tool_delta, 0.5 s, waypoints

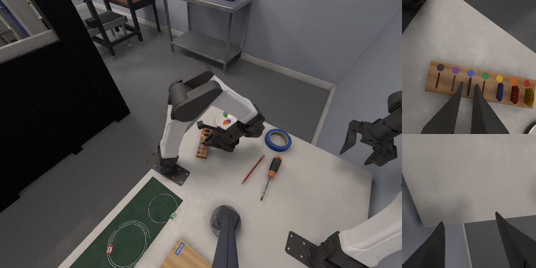R 541 508 255, 0 100 2, -85 -1 52, 75. L 22 596 372, -46 88 9, 19 0 98, 18. Camera 635, 0 82 57, 100 0 0

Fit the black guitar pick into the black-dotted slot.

L500500501501500500482
